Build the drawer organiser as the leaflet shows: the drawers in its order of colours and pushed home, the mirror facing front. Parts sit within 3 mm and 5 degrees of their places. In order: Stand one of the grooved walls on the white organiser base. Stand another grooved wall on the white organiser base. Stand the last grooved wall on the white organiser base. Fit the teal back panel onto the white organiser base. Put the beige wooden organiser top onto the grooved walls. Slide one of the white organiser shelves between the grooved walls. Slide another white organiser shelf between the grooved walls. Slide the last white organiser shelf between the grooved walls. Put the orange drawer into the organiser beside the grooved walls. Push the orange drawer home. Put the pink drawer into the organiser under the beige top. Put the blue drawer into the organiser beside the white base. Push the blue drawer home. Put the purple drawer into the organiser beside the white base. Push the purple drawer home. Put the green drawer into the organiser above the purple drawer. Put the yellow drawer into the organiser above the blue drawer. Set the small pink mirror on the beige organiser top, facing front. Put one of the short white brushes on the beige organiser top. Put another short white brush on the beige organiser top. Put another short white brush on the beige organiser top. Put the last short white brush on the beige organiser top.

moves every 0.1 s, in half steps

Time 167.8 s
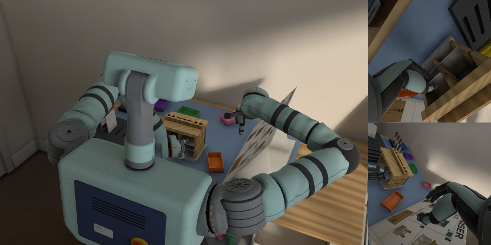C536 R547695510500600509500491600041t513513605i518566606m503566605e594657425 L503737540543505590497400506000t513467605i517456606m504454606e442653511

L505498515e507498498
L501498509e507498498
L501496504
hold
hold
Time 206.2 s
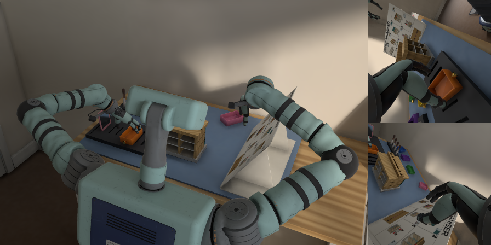C536 R549685509500600509500491600041t513513605i518566606m503566605e597665429 L442739564512594532406500534074t513504604i518417605m503417605e375679502

L501502498500526500500
L499500497500514500500
hold
hold
hold
L503510497
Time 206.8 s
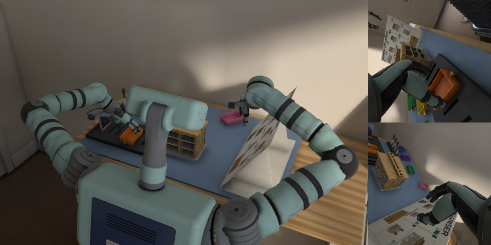C536 R549685509500600509500491600041t513513605i518566606m503566605e597665429 L442740564515594530410501543074t513504604i518417605m503417605e377680504

L503526497
L501532498
L501530498502498501500
L501522498
L501512496
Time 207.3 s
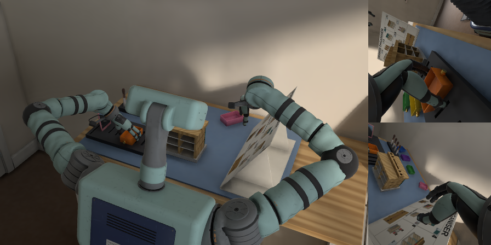C536 R549685509500600509500491600041t513513605i518566606m503566605e597665429 L442748564515594531409500542074t513504604i518417605m503417605e378684505

L501504496
hold
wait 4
L501494496
hold
L501496498
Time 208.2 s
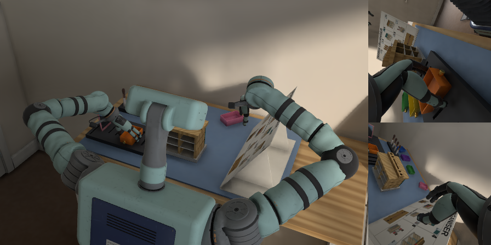C536 R549685509500600509500491600041t513513605i518566606m503566605e597665429 L443749564515594531409500542074t513504604i518417605m503417605e378684505

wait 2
Lt500494500i500505500m500505500
hold
Li500505500m500505500
Lt500495500i500505500m500505500
Lt500495500i500505500m500505500
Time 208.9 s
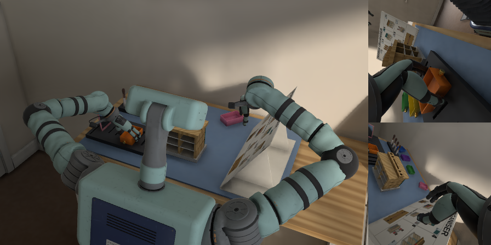C536 R549685509500600509500491600041t513513605i518566606m503566605e597665429 L443749564515594531409500542062t513498604i518424605m503423605e378684505

Lt500495500i500505500m500505500
Lt500495500i500505500m500505500
Lt499500500i500501500m500505500
Lt500496500i500502500m500501500
Lt500489500i500506500m500502500
Lt501482499i500510500m500503500
Lt501482498i500511499m500505499
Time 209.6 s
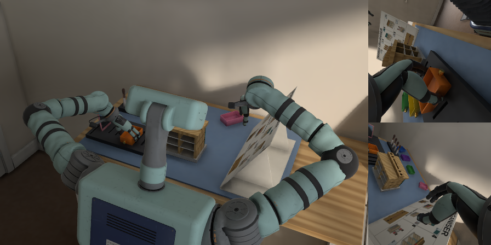C536 R549685509500600509500491600041t513513605i518566606m503566605e597665429 L442749564515594531409500542053t513493604i518428605m503427605e378684505

Lt501482498i500512499m500507499
hold
L501492496
L501488496
L501482498
L501478498
L502470494
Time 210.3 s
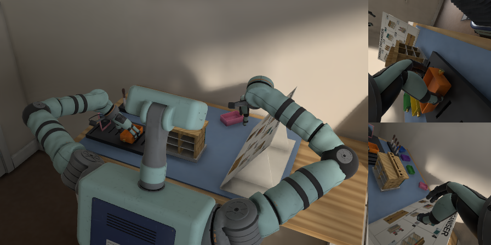C536 R549685509500600509500491600041t513513605i518566606m503566605e597665429 L443746564515594531409500542053t513493604i518428605m503428605e377683504

L505460487499502502500
L514446467
L528432440500504500500
L541434415
L553448398500504500500
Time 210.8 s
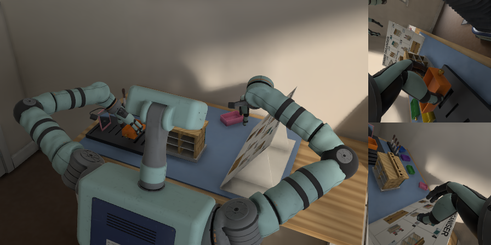C536 R549685509500600509500491600041t513513605i518566606m503566605e597665429 L448732552514594531410499544053t513493604i518428605m503428605e373676498

L564466389498506499500
L574484390498506499500e506488502
L582496410e525498526
L589502440498504499500e543508547
L580504473498504499500e553514555
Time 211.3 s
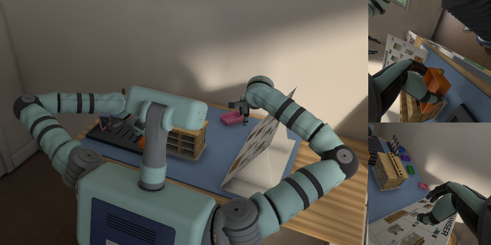C536 R549685509500600509500491600041t513513605i518566606m503566605e597665429 L469728527515594531412499547053t513493604i518428605m503428605e376673501

L559504502498504499500
R499494497500500500500 L533500509
L511498504
hold
hold
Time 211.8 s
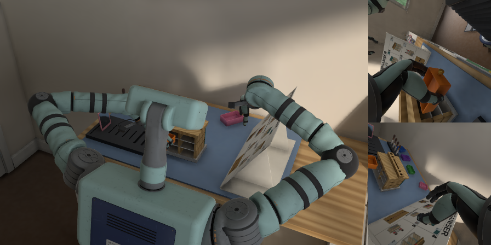C536 R549685509500600509500491600041t513513605i518566606m503566605e597665429 L477729528516594529413499549053t513493604i518428605m503428605e383675507

hold
hold
R501498498
hold
L499498497
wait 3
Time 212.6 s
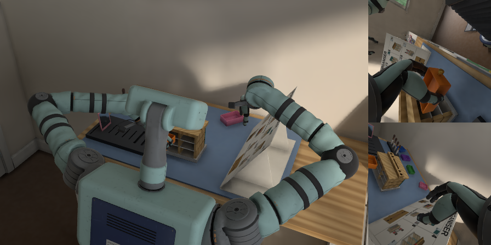C536 R549685509500600509500491600041t513513605i518566606m503566605e597665429 L477729528516594529413499549053t513493604i518428605m503428605e383675507

L503498503505500498500
L505502510508500494500
L507502511506500496500
L507500511
L507498511
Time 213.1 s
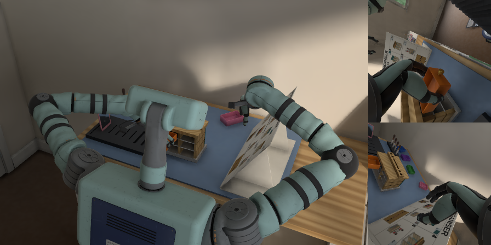C536 R549685509500600509500491600041t513513605i518566606m503566605e597665429 L479730531518593533413500549053t513493604i518428605m503428605e383676508

L505496510
L500496506
L497496503500498500500
L502496501500494500500
L506496500503490499500
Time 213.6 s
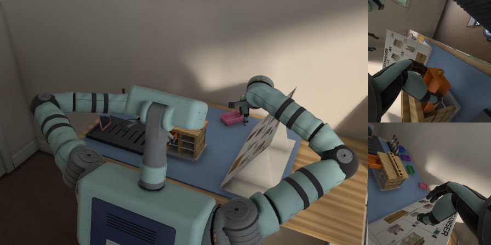C536 R549685509500600509500491600041t513513605i518566606m503566605e597665429 L479730533518593533412500547053t513493604i518428605m503428605e384677508

L508496503503490499500
L508496503500494500500
hold
L503498499
hold
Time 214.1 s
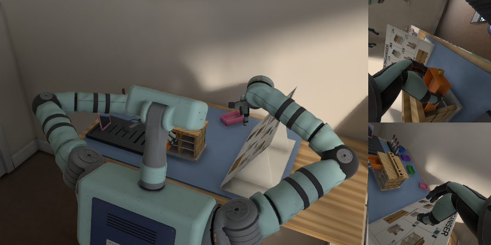C536 R549685509500600509500491600041t513513605i518566606m503566605e597665429 L481730534516593534409500542053t513493604i518428605m503428605e385677509

hold
L505496510
L511496523
L513496528
L512496525
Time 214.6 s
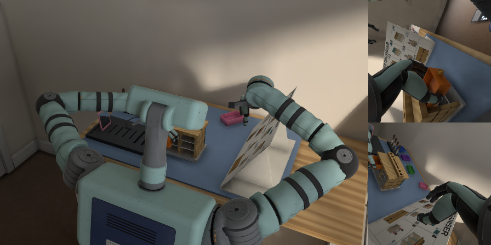C536 R549685509500600509500491600041t513513605i518566606m503566605e597665429 L483730539516593534410500543053t513493604i518428605m503428605e388678511

L510496519
L507496511
hold
hold
hold
hold
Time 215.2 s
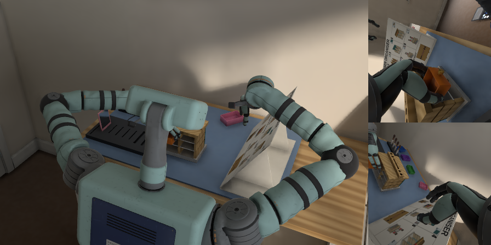C536 R549685509500600509500491600041t513513605i518566606m503566605e597665429 L484730542516592534409500542053t513493604i518428605m503428605e390679513

L500498500t501487499i499509499m501505499
Lt500496500i500503500m500502500
Lt500501500i500499500m500499500
Lt500501500i500498500m500498500
Lt500501500i500498500m500498500
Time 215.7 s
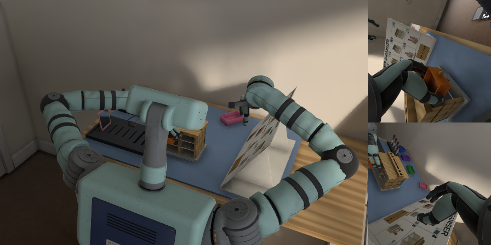C536 R549685509500600509500491600041t513513605i518566606m503566605e597665429 L484731542516592534409500542057t513496604i518426605m503426605e390679513

Lt500502500i500498500m500497500
Lt500506500i500495500m500495500
Li500495500m500495500
hold
hold
L498496493
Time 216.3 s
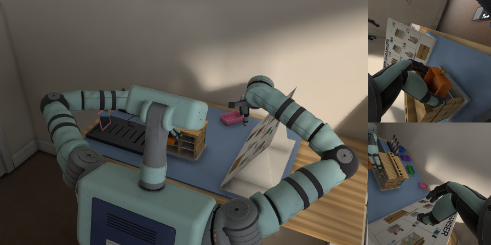C536 R549685509500600509500491600041t513513605i518566606m503566605e597665429 L484730542516592534409500542068t513501604i518421605m503420605e390679513

L489496471
L479496450
L477498450
L479502457503498499500
L480506474507494498500
